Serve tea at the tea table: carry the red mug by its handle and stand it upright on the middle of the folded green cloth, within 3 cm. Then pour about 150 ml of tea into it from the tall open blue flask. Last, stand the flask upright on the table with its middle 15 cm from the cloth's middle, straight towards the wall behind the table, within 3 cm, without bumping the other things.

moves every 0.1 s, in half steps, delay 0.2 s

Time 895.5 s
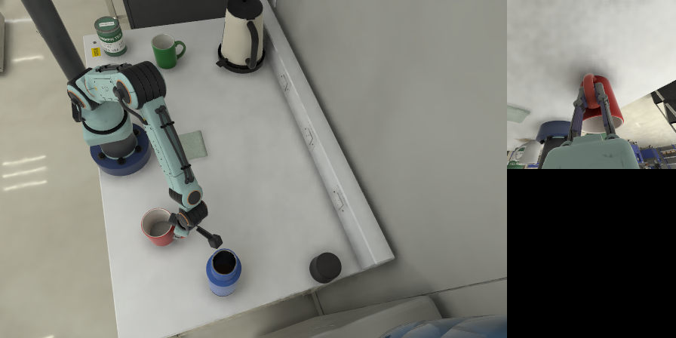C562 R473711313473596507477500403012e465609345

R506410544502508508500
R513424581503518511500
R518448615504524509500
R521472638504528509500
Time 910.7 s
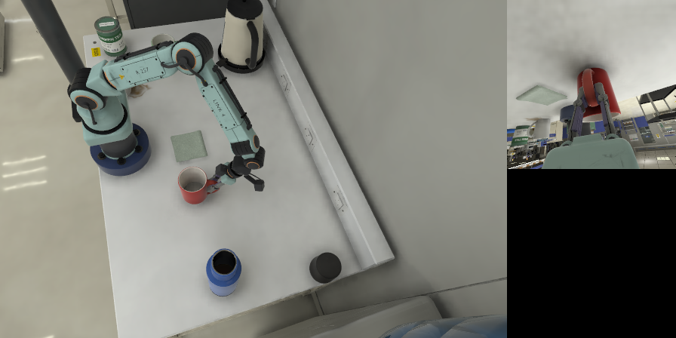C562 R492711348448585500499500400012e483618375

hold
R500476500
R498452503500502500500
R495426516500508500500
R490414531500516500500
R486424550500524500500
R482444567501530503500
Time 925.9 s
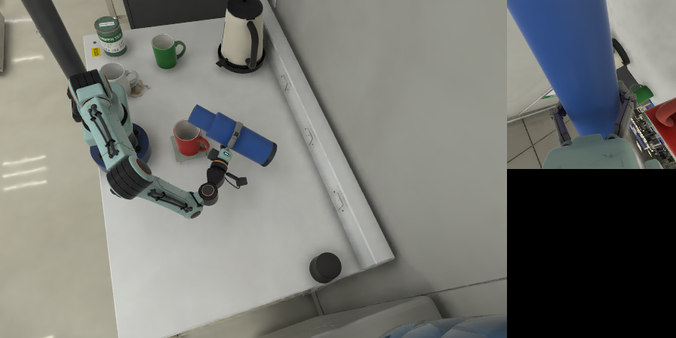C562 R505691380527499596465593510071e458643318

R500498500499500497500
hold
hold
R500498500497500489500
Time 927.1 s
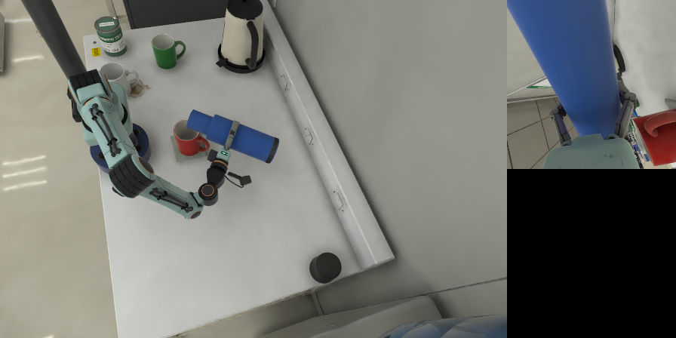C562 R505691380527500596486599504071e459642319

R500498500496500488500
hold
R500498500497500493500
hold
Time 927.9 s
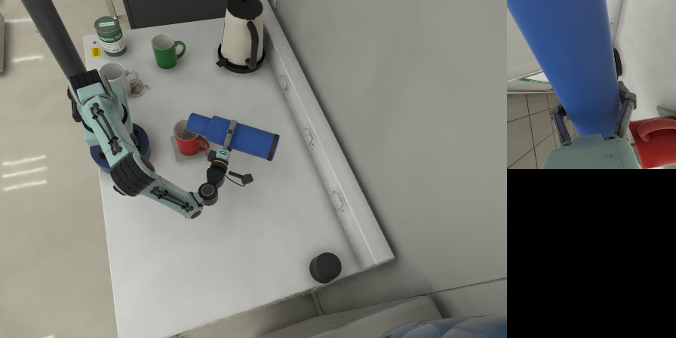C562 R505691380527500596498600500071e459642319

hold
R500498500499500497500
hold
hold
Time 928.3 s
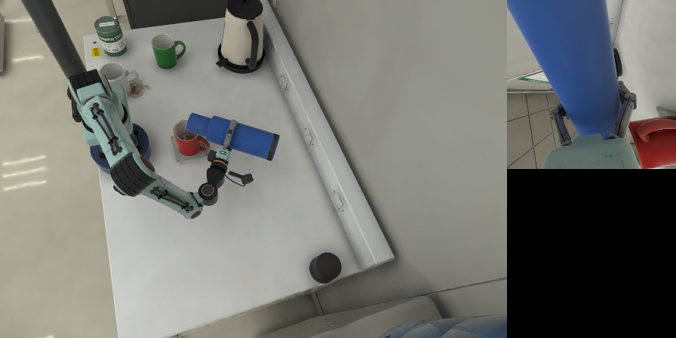C562 R505691380527500596498600500071e459642319

hold
R500498500499500497500
hold
hold
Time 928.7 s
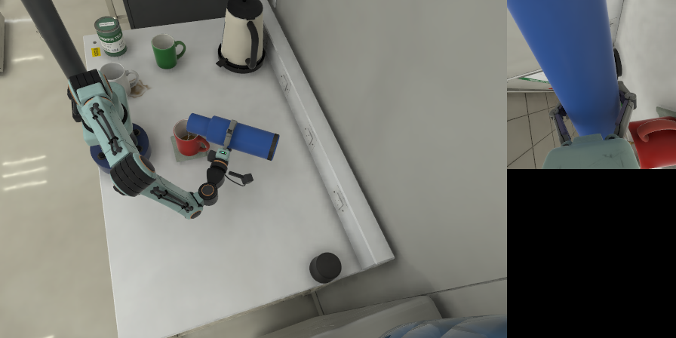C562 R505691380527500596499600500071e459642319

R500500500499500497500
hold
hold
R500498500499500497500
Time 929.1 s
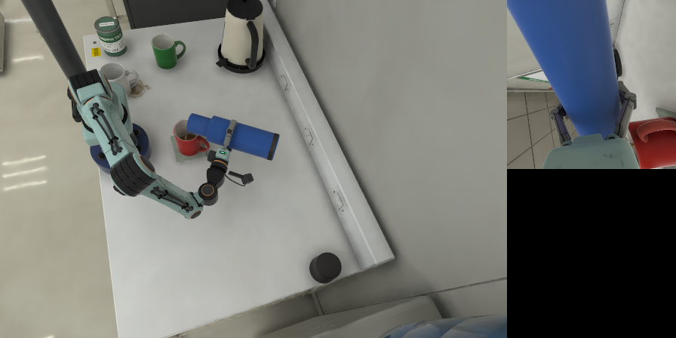C562 R505691380527500596500600500071e459642319

hold
hold
hold
R500498500499500497500
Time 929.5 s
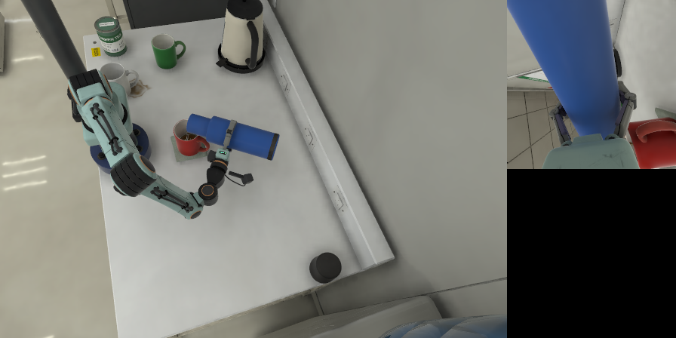C562 R505691380527500596501600500071e460642319

hold
R502498501498500496500
hold
R500500500498500496500
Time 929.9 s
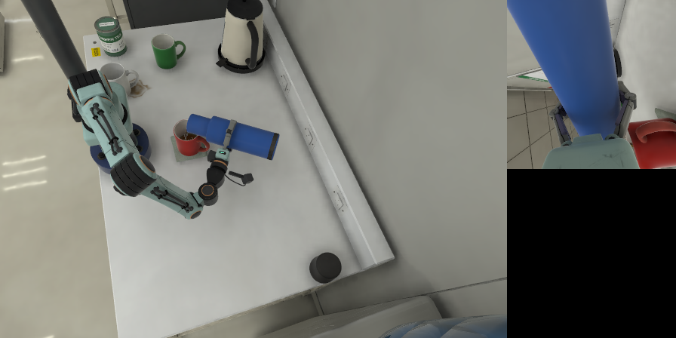C562 R505691380527500596502600500071e460642319

hold
R500498500499500494500
R500498500
hold
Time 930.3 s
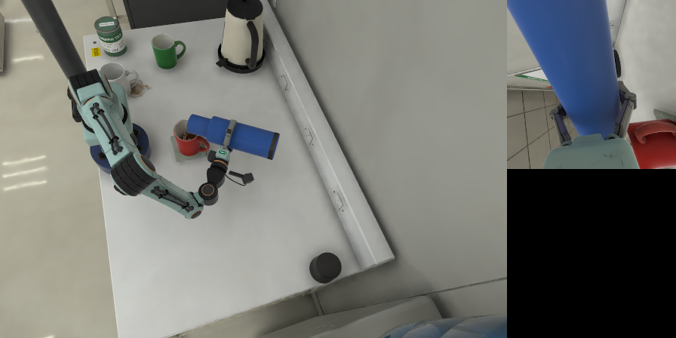C562 R505691380527500596503600499071e460642319

hold
R500498500500500500500
hold
hold
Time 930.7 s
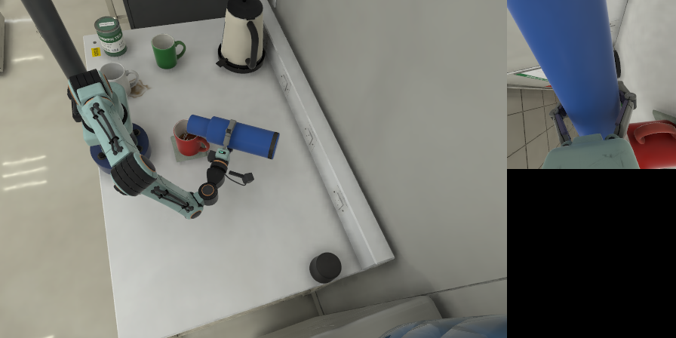C562 R505691380527500596505600499071e460642319

hold
hold
hold
hold
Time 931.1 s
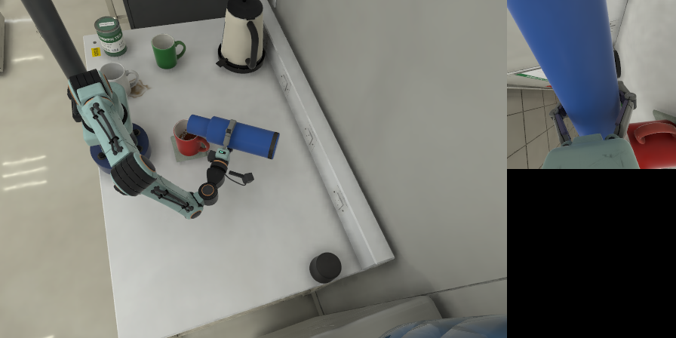C562 R505691380527500596505600499071e460642319

hold
R500500500501500503500
R500500500501500506500
R500500500503500511500
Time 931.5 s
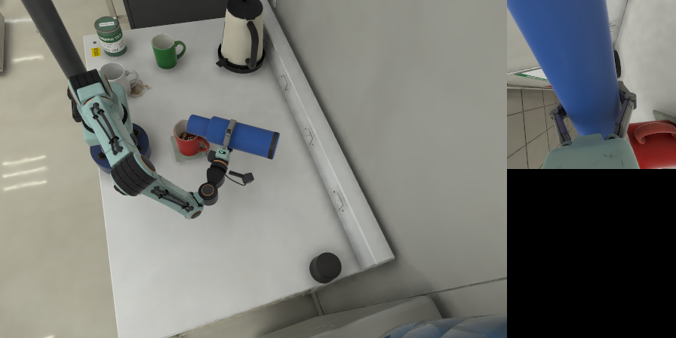C562 R505691380527500596505600499071e460642319

R500498500504500517500
R500498500505500522500
R500498500508500526500
R500498500509500531500
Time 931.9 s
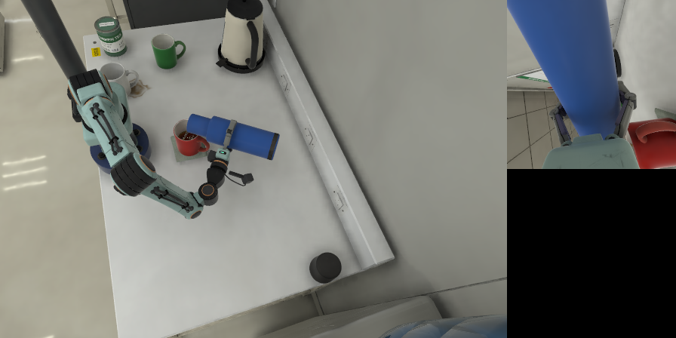C562 R505692380527500596500600500071e460642319

R500498500510500537500
R501498498511500540500
R501498498512500541500
R500494496512500541500
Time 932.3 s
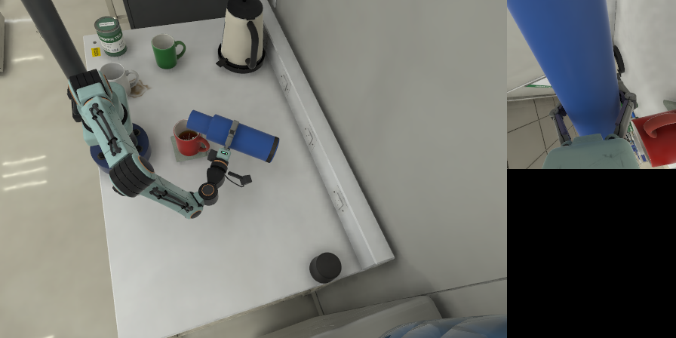C562 R505691381526500596484599504071e459642319

R498488492511500542500
R496482488511500542500
R495478485511500542500
R494476482511500542500
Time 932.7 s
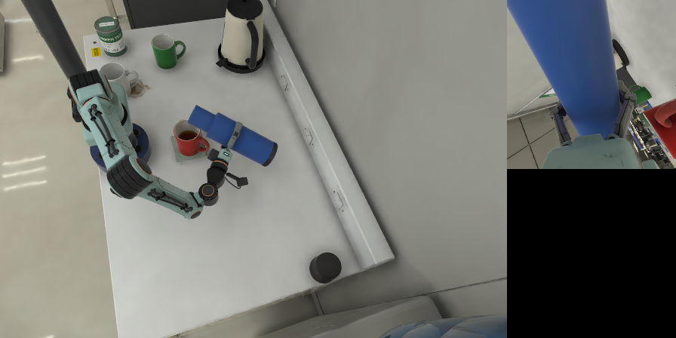C562 R505691380526500596463592511071e458642318

R495474481511500542500
R494472480511500542500
R494470480512500541500
R495468478512500541500
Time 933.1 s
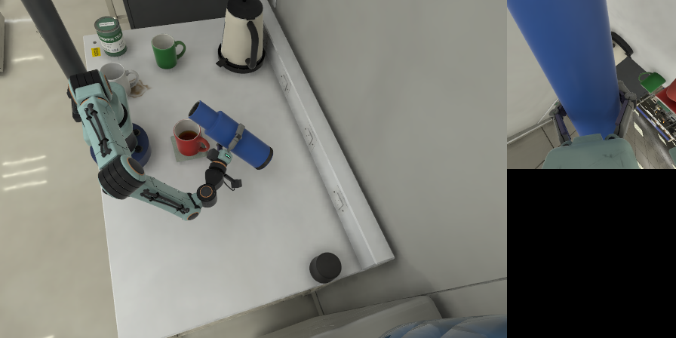C562 R504688378526500596443580516071e455640317

R493468477512500541500
R494470480511500535500
R494476482508500529500
R497484489506500518500
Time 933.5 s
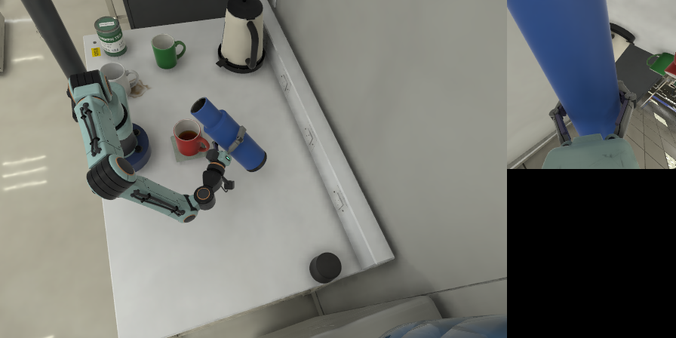C562 R503683374526500596426564520071e451638316

hold
hold
hold
hold
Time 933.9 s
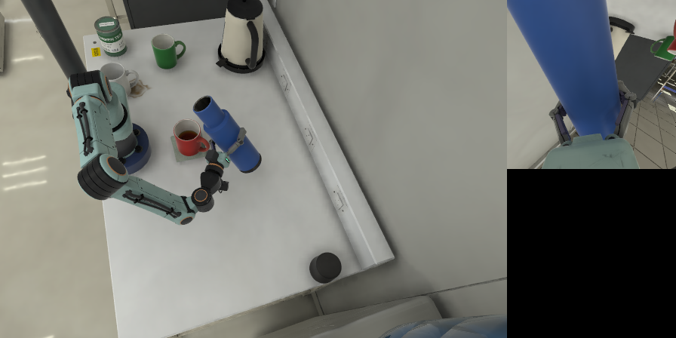C562 R503680372526499596419553523071e448636315

hold
hold
hold
hold
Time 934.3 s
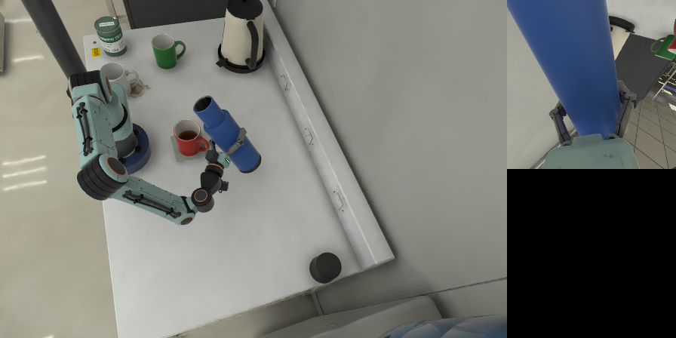C562 R503680372527499596418553523071e448636315

hold
hold
R500498500499500502500
hold
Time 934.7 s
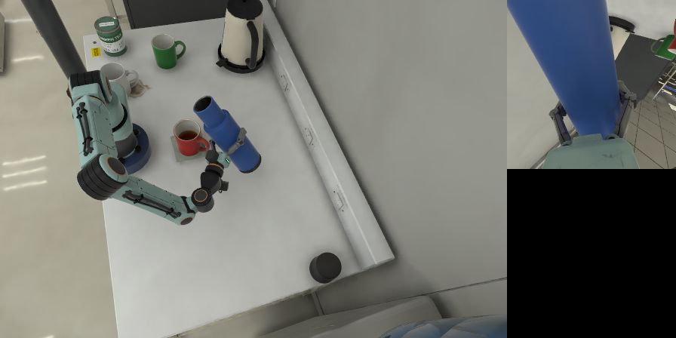C562 R503680372527499596418553523071e448636315

R501506506496500491500
R503516514494500475500
R505528522489500460500
R508532526486500454500
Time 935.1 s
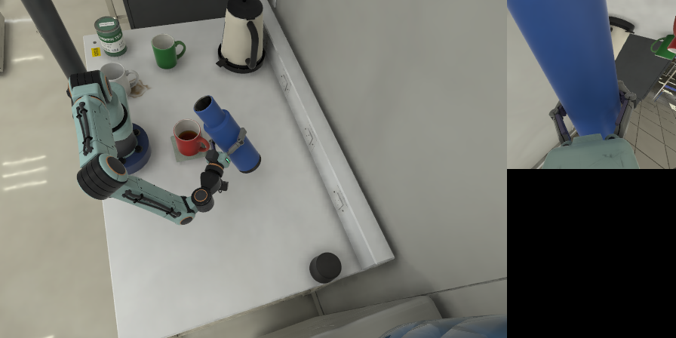C562 R503680372527500596418553523071e448636315

R508534526486500451500
R508534526486500451500
R506532525486500451500
R505530522486500451500
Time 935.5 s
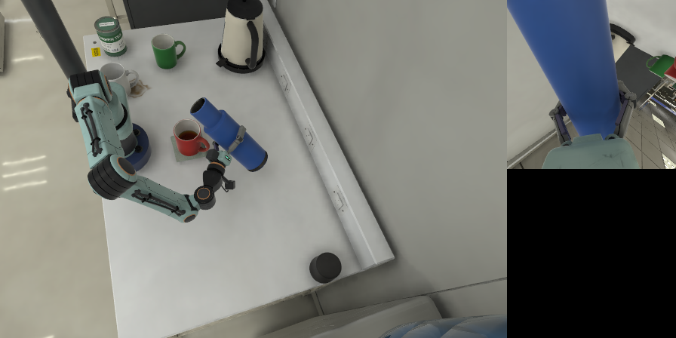C562 R504685376527500596432571519071e452639316

R505524519485500448500
R505520515485500448500
R504512512485500448500
R503506507486500451500
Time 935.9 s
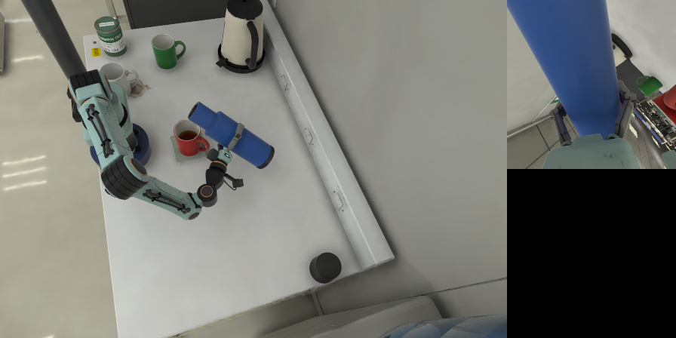C562 R505690379527500596453587513071e456642318

R501502503486500454500
R500500500489500458500
R500498500490500463500
R500498500491500469500
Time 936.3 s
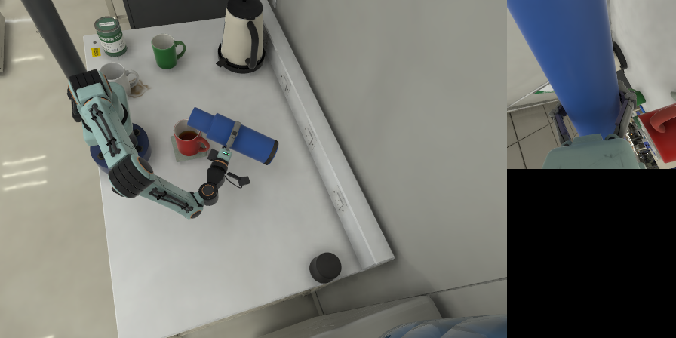C562 R505691380527500596477597506071e459642319

R500498500492500474500
R500498500495500478500
R500500500494500482500
R500500500497500486500
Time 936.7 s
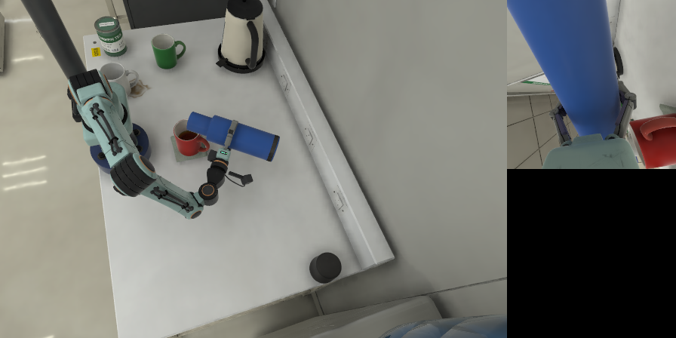C562 R505691380527500596495600501071e460642319

R500500500496500491500
hold
R500498500
R500498500499500497500
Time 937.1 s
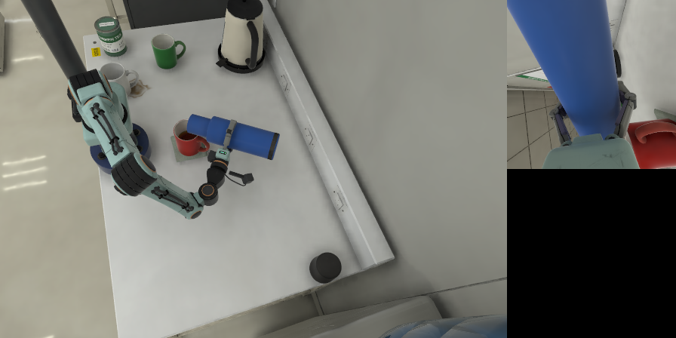C562 R505692380527500596503600499071e460642319

hold
hold
hold
hold
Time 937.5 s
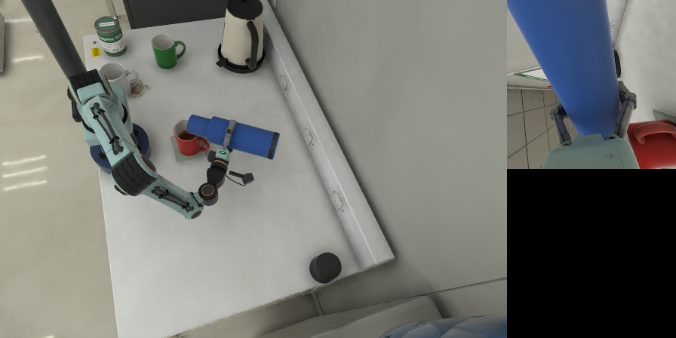C562 R505691380527500596505600499071e460642320

hold
hold
hold
hold
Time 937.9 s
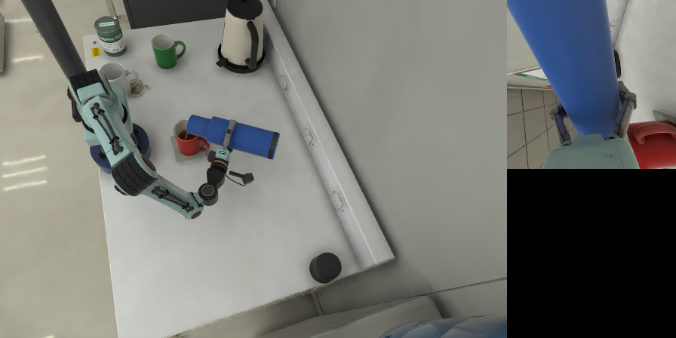C562 R505691380527500596505600499071e460642320

R500498500501500503500
R500498500501500506500
R500498500503500514500
R500498500505500519500
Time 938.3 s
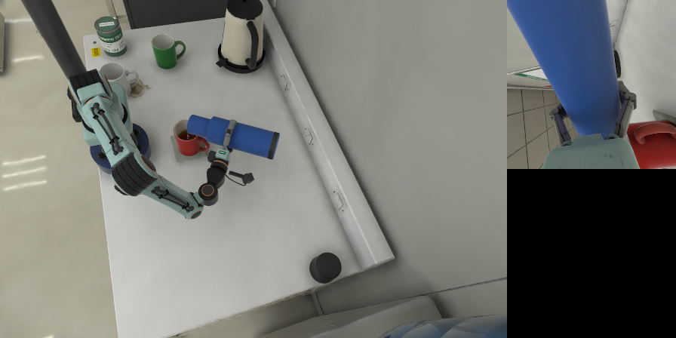C562 R505691380527500596505600499071e460642320

R500500500508500529500
R500500500511500535500
R500500500512500541500
R500498500511500542500
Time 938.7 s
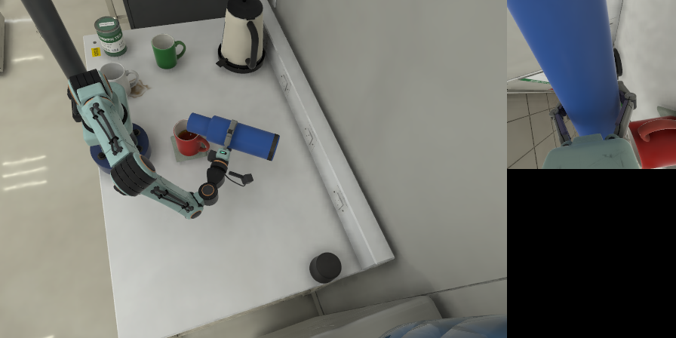C562 R505691380527500596496600501071e460642319

R499496497512500545500
R499492494512500545500
R498488492512500545500
R496482488513500543500
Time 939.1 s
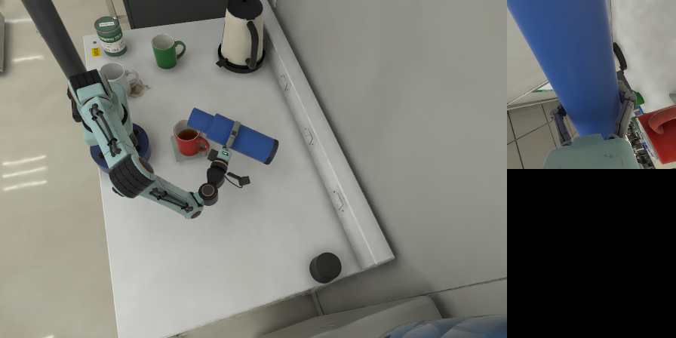C562 R505691380527500596474596508071e459642319

R495478485513500543500
R495474481513500543500
R495470481513500543500
R495468478512500545500
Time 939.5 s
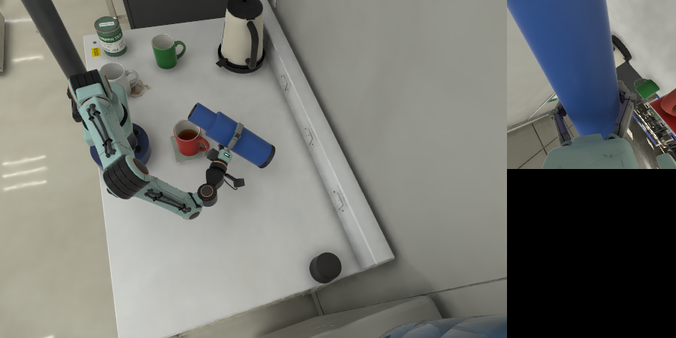C562 R505689379527500596451586514071e456641317

R493468477512500545500
R494466475512500545500
R493468477511500540500
R495472481511500532500
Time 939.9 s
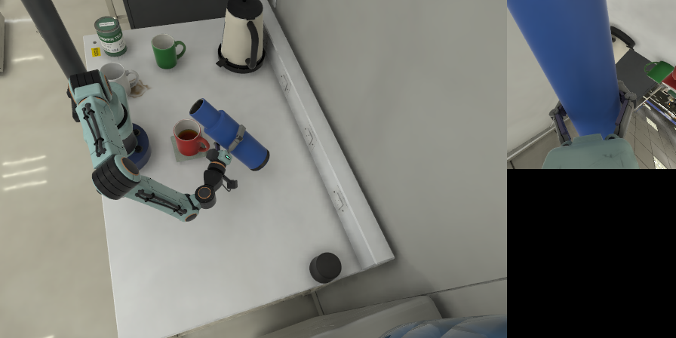C562 R504685376527500596432571519071e453639316

R497480486507500523500
R498488492
hold
hold
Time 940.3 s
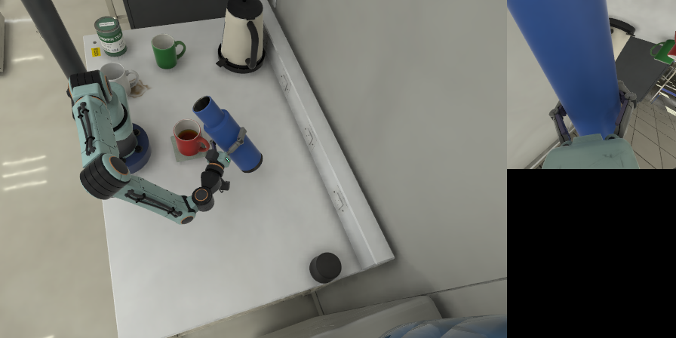C562 R503681373527499596420555523071e449636315

hold
hold
hold
hold
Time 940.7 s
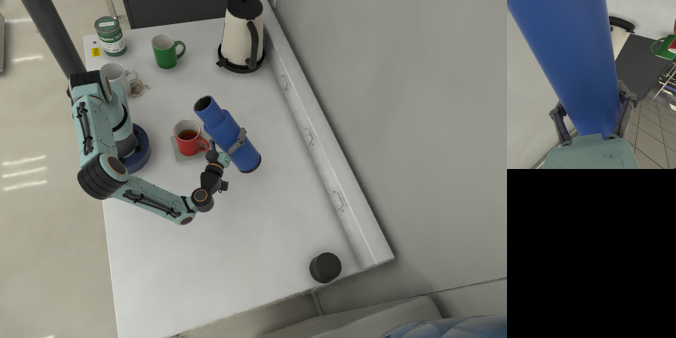C562 R503680372527499596418553523071e448636315

hold
hold
hold
hold
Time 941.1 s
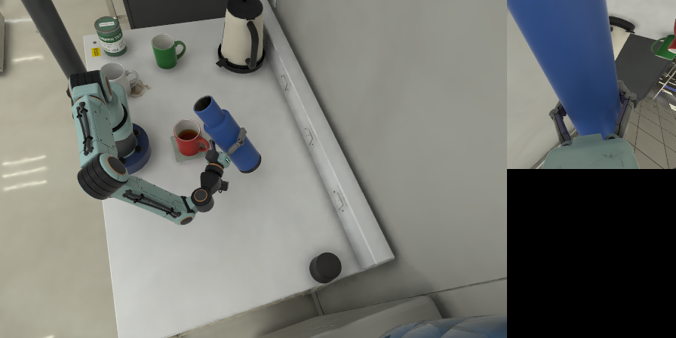C562 R503680372527499596418553523071e448636315

hold
R503506525502500508500
R507516554504500517500
R511526592508500529500
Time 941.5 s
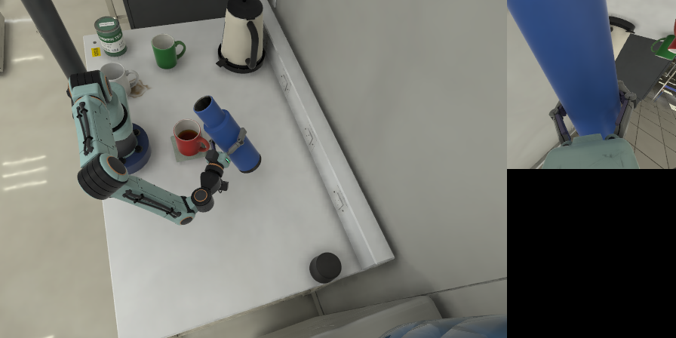C562 R503680372527499596418553523071e448636315

R514534617510500537500
R516540630511500542500
R514542629510500544500
R511538603511500547500
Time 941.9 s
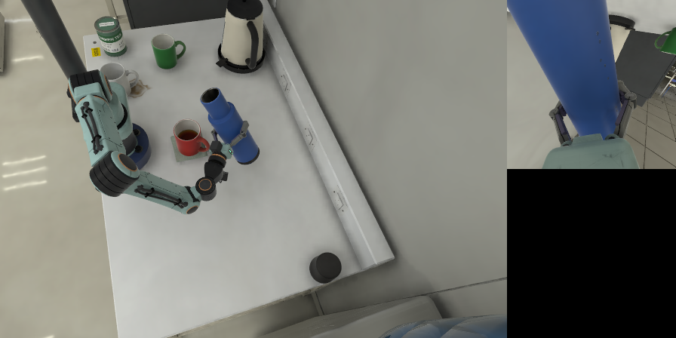C562 R504683383527499596413542525071e454637317

R507532572511500547500
R502530539512500545500
R501530517511500540500
R501530506508500529500
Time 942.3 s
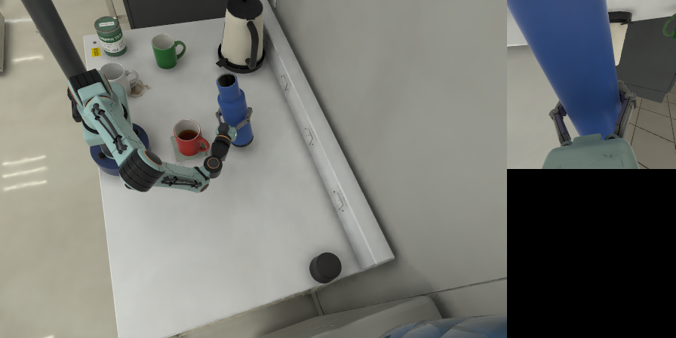C562 R507689400527499596405519526071e464642322

R501528503
hold
R500510500
hold
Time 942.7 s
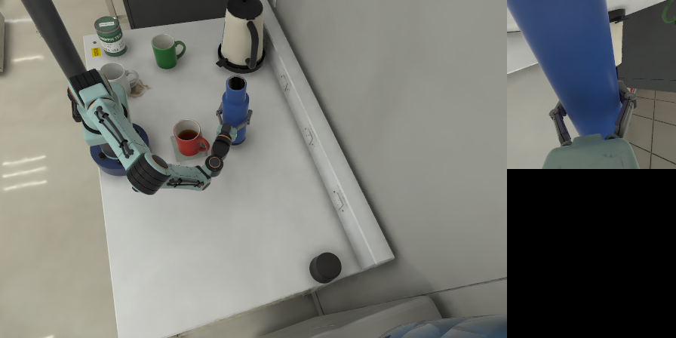C562 R507694402527499596404500527071e465647322

hold
hold
R500502500500500500520
hold
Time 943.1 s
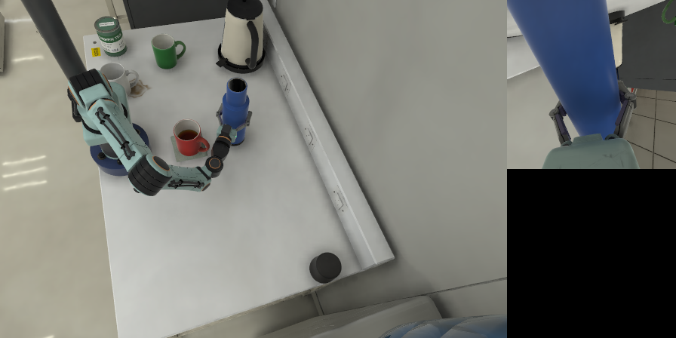C562 R507695402527499596404499527071e465648322

hold
hold
hold
hold
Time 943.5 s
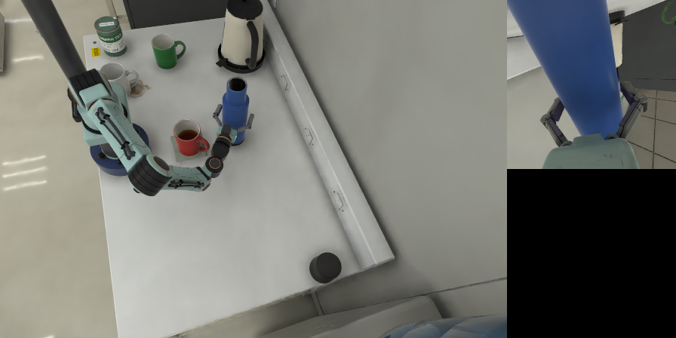C562 R507695402527499596404499527091e466648322

hold
hold
R494500480
R489500458
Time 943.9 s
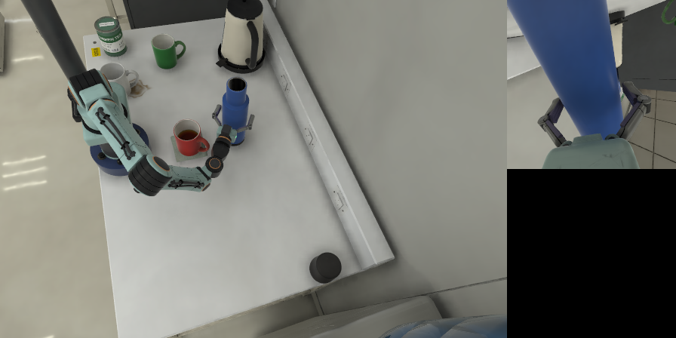C562 R507696402527499596404499527091e466648322

R482498430500502500500
R477494415500504500500
R475482404500510500500
R473470403500516500500
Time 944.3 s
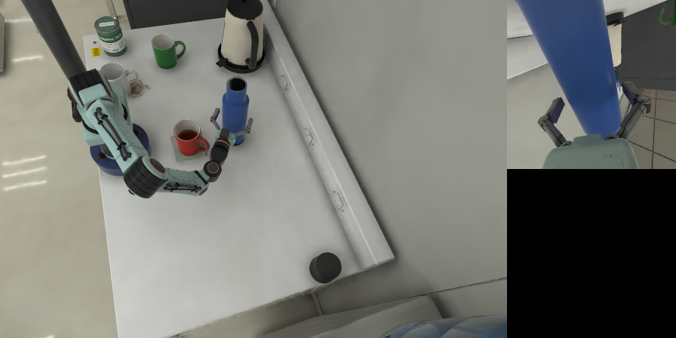C562 R505695397527499596404499527092e463647320

R477460415500520500500
R480460434500522500500
R489470458
R495482478500510500500
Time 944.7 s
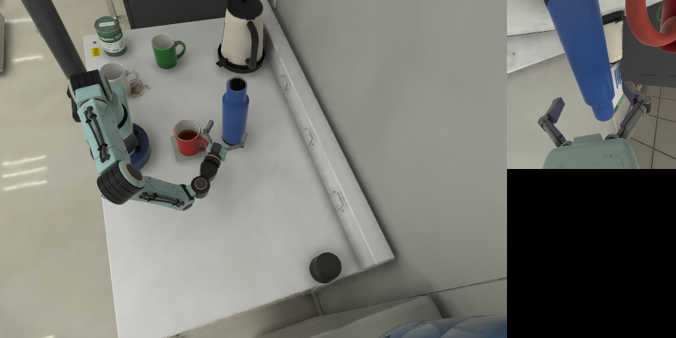C562 R502692383533500594406500533091e453643315

R498492492
hold
hold
hold
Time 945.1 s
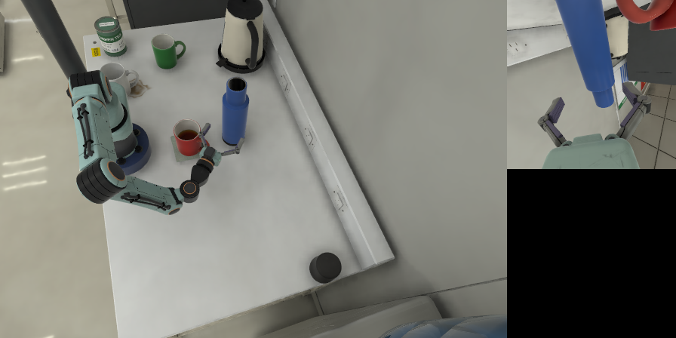C562 R500688378540500592408499540091e447638314

hold
hold
hold
hold
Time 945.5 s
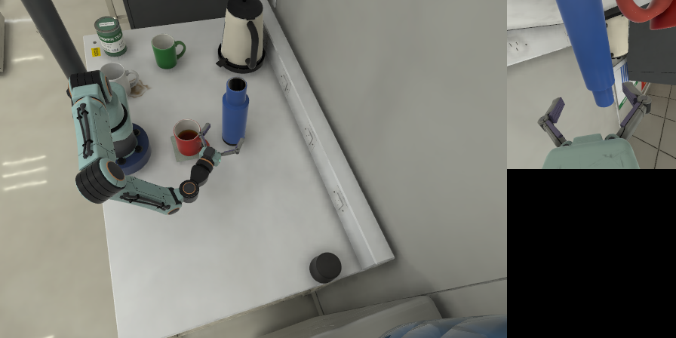C562 R500688378540500592408499540091e447638314

hold
hold
hold
hold
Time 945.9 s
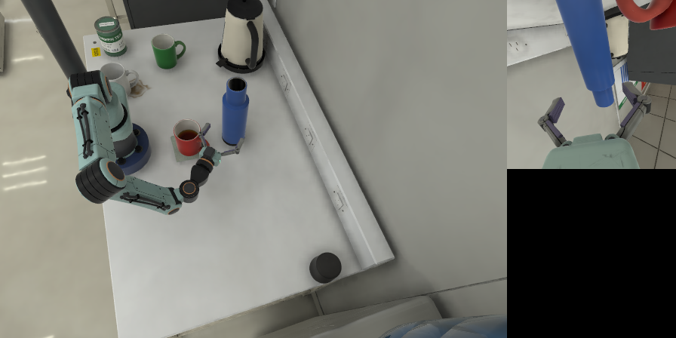C562 R500688378540500592408499540091e447638314

hold
hold
hold
hold
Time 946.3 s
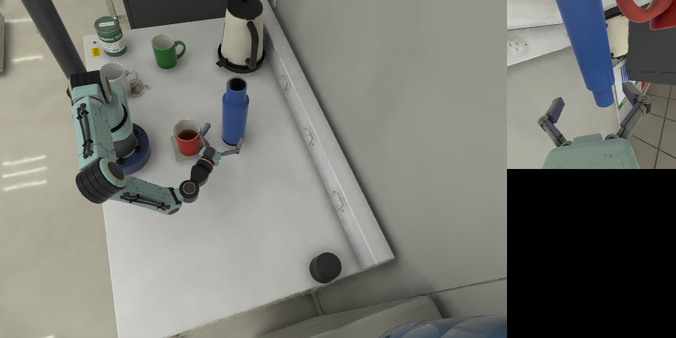C562 R500688378540500592408499540091e447638314

hold
hold
hold
hold
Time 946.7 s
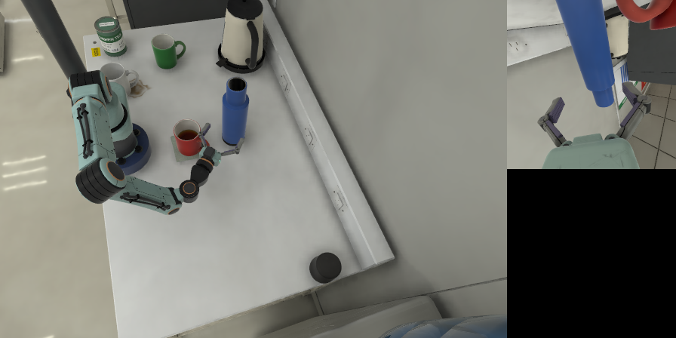C562 R500688378540500592408499540091e447638314

done
